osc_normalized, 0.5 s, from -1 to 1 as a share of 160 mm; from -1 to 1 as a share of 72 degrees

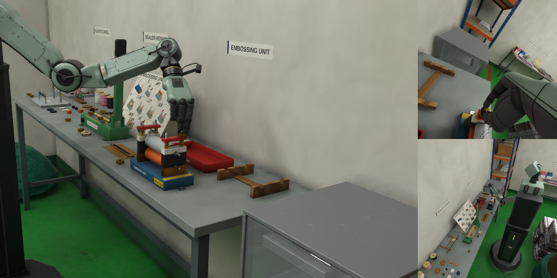R 553 511 188, 1 2 -100, 95 -32 0, 0, tips 12 43 146, 22 68 148, 8 54 76, -13 51 68. Base. Camera 1737 -219 534, -79 55 -26, 57 82 3

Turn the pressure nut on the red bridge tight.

[-0.006, 0.004, 0.000, -0.001, -0.001, -0.011, 0.82, -0.070, -0.132, 0.028, -0.005, 0.124, 0.043, 0.000, 0.000, 0.000, 0.000, 0.000, 0.000, 0.001, 0.000, -0.001]
